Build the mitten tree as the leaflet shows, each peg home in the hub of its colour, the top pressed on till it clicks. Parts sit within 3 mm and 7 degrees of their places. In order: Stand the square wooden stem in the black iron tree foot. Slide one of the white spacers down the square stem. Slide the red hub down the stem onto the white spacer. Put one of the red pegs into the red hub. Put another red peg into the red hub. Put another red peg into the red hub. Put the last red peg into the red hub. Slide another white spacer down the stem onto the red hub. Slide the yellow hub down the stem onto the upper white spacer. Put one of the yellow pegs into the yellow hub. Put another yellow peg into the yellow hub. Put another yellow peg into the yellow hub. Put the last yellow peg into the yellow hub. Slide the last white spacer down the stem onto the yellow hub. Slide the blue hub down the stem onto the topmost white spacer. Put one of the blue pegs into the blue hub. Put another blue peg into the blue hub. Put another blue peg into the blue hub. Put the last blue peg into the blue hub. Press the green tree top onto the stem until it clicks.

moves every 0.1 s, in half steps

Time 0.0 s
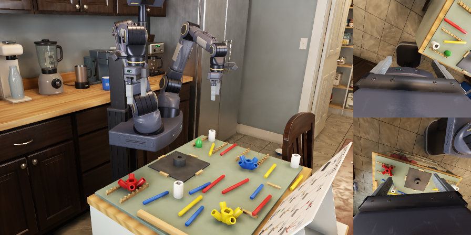C520 R463580504500600500530500595110e440521579 L550600592500600500470500405110e519524662

R499498502 L499498502
R499494502 L499494502
R499480502e500482500 L499480502e500482500
R498462504e499464502 L499464502e500464500
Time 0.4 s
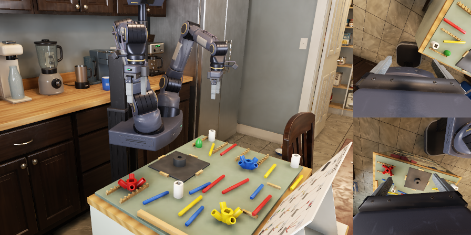C520 R463577503500600500530500595110e440520579 L550597592500600500470500405110e519523662

R498448504e499454502 L499450502e499452502
R498446504e500456500 L498446504e499456502
R499450502e500458500 L498450504e499456502
R499458502e500458500 L499458502e500458500
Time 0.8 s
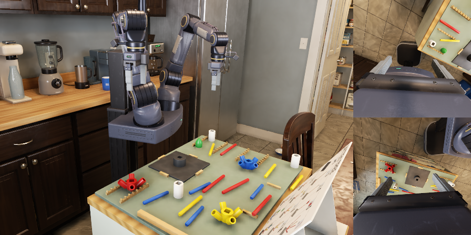C520 R463568504500600500530500595110e440511579 L550588592500600500470500405110e519513662

R499466502e500458500 L499466502e501458498
Re500468500 L499480502e501470498
R499494502
hold
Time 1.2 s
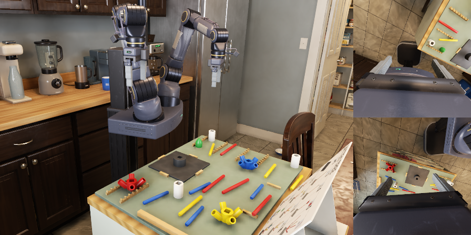C520 R463564503500600500530500595110e440504579 L550584592500600500470500405110e519507662

hold
hold
hold
R498498504 B498498503
B494494508
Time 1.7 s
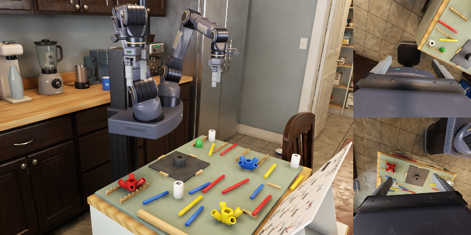C520 R463563503500600500530500595110e440505578 L550583592500600500470500405110e519507662

B488489515
B483483523
B478478530
B474472536
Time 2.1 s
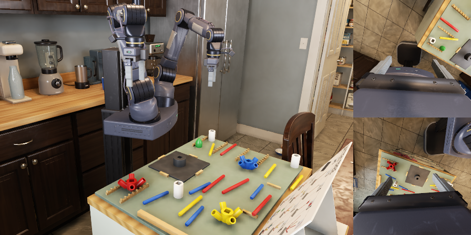C520 R463563500500600500523500597110e435505573 L544583594500600500477500403110e508507661

B470468541
B465463548
B462461552
B459456557
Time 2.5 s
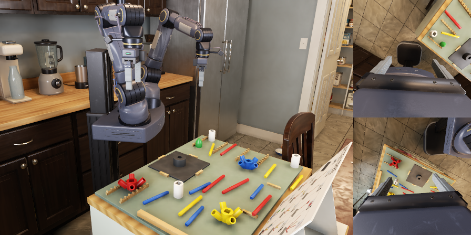C520 R462563490500600500510500599110e425505559 L529583594500600500490500401110e485507657

B456453562
B454451564
B451447569
L495498497 B452447568
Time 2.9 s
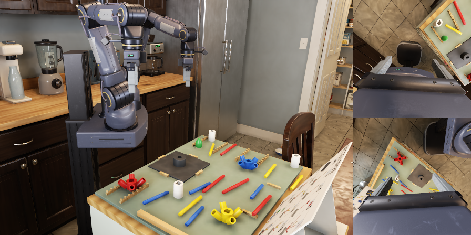C520 R463563478500600500491500600110e414505538 L510583593500600500509500400110e455507646

B450445570
B449445571
B450445570
B450445570
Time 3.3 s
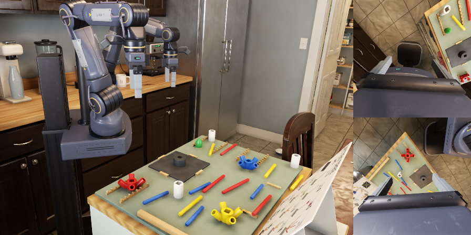C520 R467563466500600500474500596110e407505514 L492583587500600500526500404110e426507627

B451447569
B453449567
B456451563
B458454559
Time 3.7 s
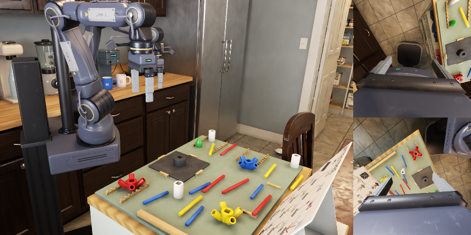C520 R474563453500600500453500588110e406505490 L473583577500600500547500412110e402507604

B462460553
B465464548
B469467543
B473472536
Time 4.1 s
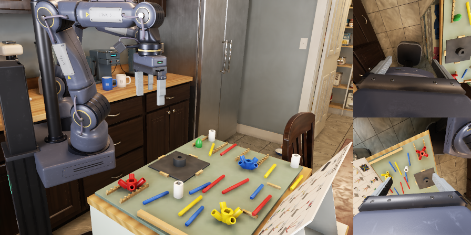C520 R481563445500600500441500581110e407505472 L461583568500600500559500419110e387507585

B478478530
B483483523
B488488517
B493493510
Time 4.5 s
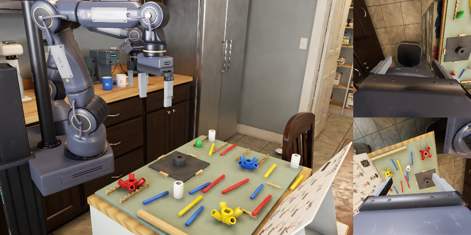C520 R484563442500600500435500576110e409505463 L456583563500600500565500424110e380507574

hold
hold
hold
hold
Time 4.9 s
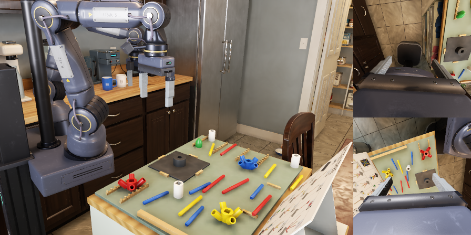C520 R485563442500600500435500576110e409505462 L455584563500600500565500424110e380507573

hold
hold
hold
R499504497501502498460 L488494505
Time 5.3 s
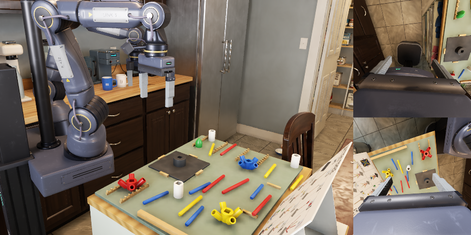C520 R485564442500600500435500576110e409505462 L455583562500600500565500424110e380507573

R502512492501508498460 L477490510
R508526481505516496460 L456480520
R516540470506524494500 L436470527
R519552460506530489460 L418462536
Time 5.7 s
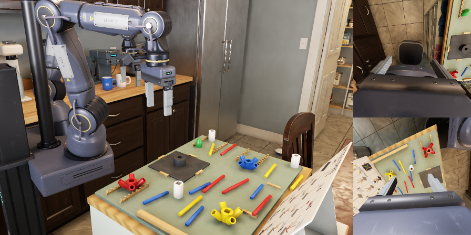C520 R488570437503600503446499584078e412504462 L445579567500600500565500424110e371506575

R523560456507536488460 L408458542
R524562454505536487460 L402456543
R526564450505538487500 L402454543
R525562452503538486500 L405456543
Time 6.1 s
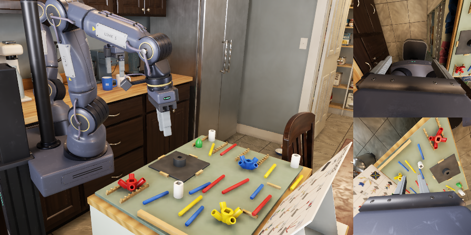C520 R493582428512599505466500594030e419504462 L428571575500600500565500424110e350505577

R526564450503538486500 L402456543
R526562450502536488500 L403456542
R527564449500538487500 L402454543
R528566451499538484500 L402454543
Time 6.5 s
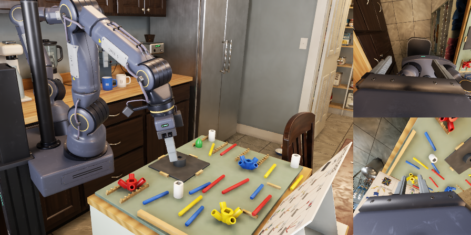C520 R498596418522598502493500600030e430504460 L408562584501600500565500424110e331509575

R527564453499538484500 L404456544
R525562452499536486500 L414462538
R526566450498538487500 L426466533
R525568452496538486500 L448474525
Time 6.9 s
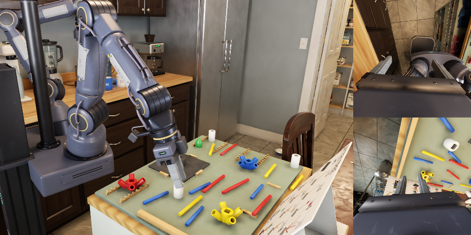C520 R505612406532594492524500597030e443507456 L389553593501600500565500424110e317515572

R524568454496536486500 L468484517
R523568456494536486500 L485492508
R521568459493536487500
R515564467493534487500
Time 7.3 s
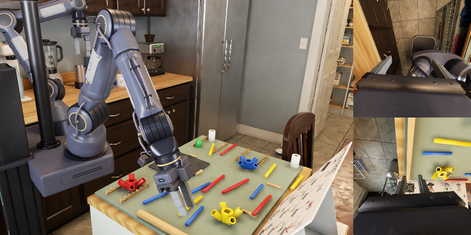C520 R509626397537591479549500587030e456513451 L386551594500600500565500424110e315516571

R510558476494530490500
R506542485495520493500
R503526495497512496500
hold
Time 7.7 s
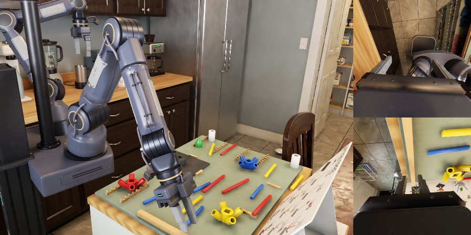C520 R510635394537588472560500580030e462518446 L386551594500600500565500424110e315516571

R499502502
hold
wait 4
R499498502 L496500503
hold
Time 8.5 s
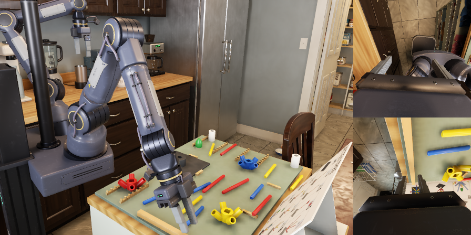C520 R510635394537588472560500580030e462518446 L386551594500600500565500424110e315516571

hold
hold
R499502502
R499508502
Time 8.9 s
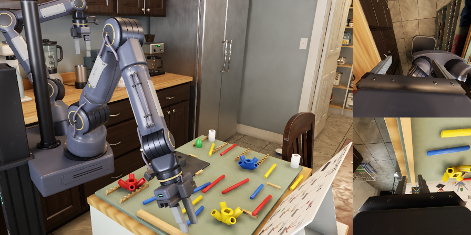C520 R510635394537588472560500580030e462518446 L386551594500600500565500424110e315516571

R499516502
R497524501499502497500
R497530501
R498532499
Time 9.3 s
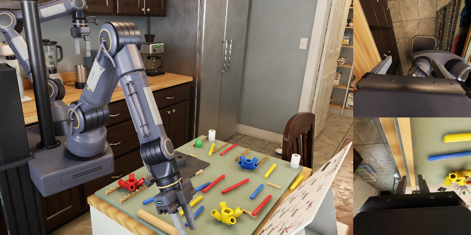C520 R510641394538588471561500580030e461521440 L386551594500600500565500424110e315516571

R500530500
R500524500
R499514502
R500506500
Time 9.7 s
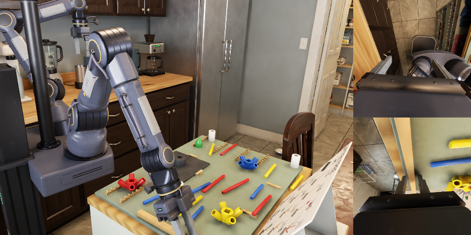C520 R510645394538588471561500580030e456525431 L386551594500600500565500424110e315516571

hold
hold
R499498502500500500470
hold
hold
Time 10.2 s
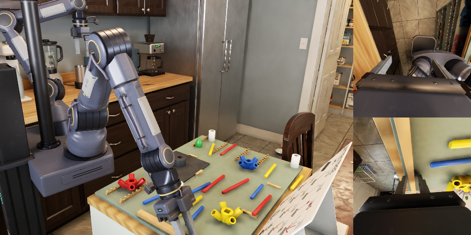C520 R510645394538588471561500580030e456525430 L386551594500600500565500424110e315516571

hold
hold
hold
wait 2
R497496501
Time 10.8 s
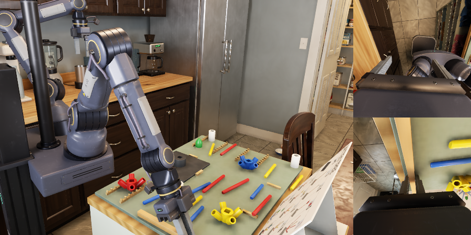C520 R510645394538588471561500580015e456525430 L386551594500600500565500424110e315516571

R497490501
R499480502e527484544
R499472502e537478563
R496462503501500503500e533476567
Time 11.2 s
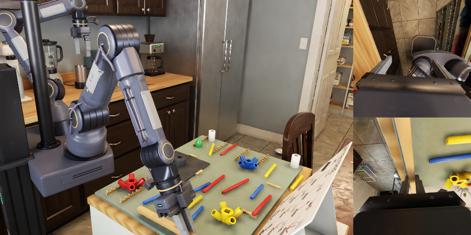C520 R510641394538588471560500580015e460522437 L386551594500600500565500424110e315516571

R486458506503500506500e516476563
R465452515506500510500e495470561
R440446527510502515500e473460560
R428444539512502515500e451456553
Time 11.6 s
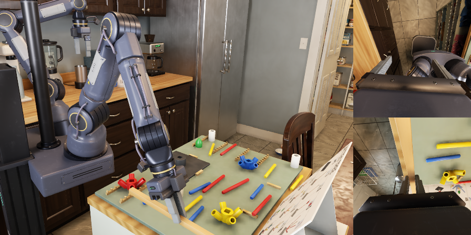C520 R502630399531592476561500580015e460515451 L386551594500600500565500424110e315516571

R426450547513502518500e433458537
R434456556513502518500
R445460561513502518500
R454460575515500519500
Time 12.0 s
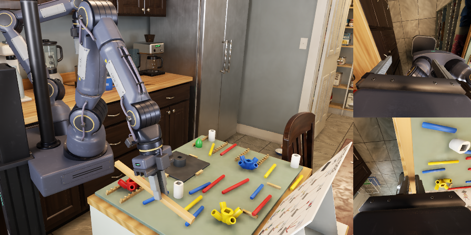C520 R489621411519597485561500579015e443507456 L386551595500600500565500424110e315516571

R461456586517500523500
R474456597518502525500
R487456606519502528500
R500460611521500529500
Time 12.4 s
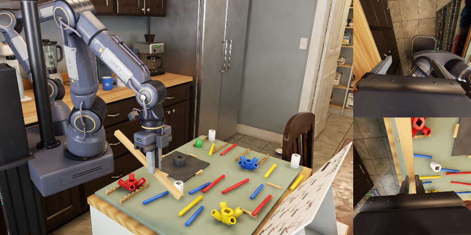C520 R485612431501600498562501578015e428505455 L386551595500600500565500424110e315516571

R511464612524500528500
R520470612527500530500
R525474606526500532500
R530476602526500532500
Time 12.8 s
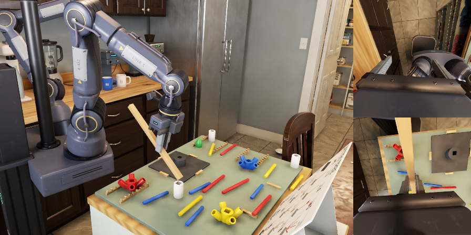C520 R489606453479597515562501578015e435506455 L386551595500600500565500424110e315516571

R533480596525500529500
R533484592525500529500
R533486588525500529500
R532488585525502529500
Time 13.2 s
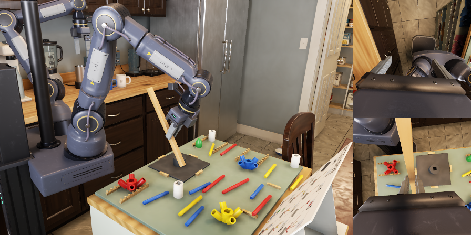C520 R496603472459586531562501578015e452509459 L386551595500600500565500424110e315516571

R531488582525502529500
R531492578525500529500
R531496575525500529500
R531502575526502532500
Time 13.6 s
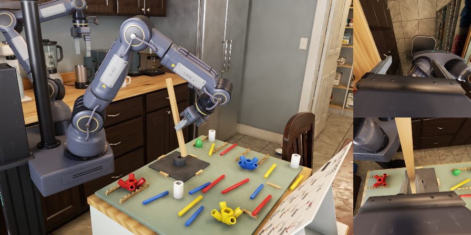C520 R503602489442568545562501578015e470517464 L386551595500600500565500424110e315516571

R528506571525502529500
R522514557521502525500
R513520541517502520500
R504520522511500513500
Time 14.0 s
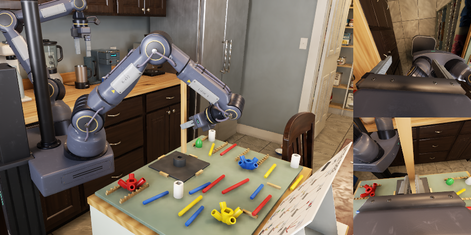C520 R508605500433550554563501578015e484527468 L386551595500600500565500424110e315516571

R500514509507500508500
hold
hold
hold
hold
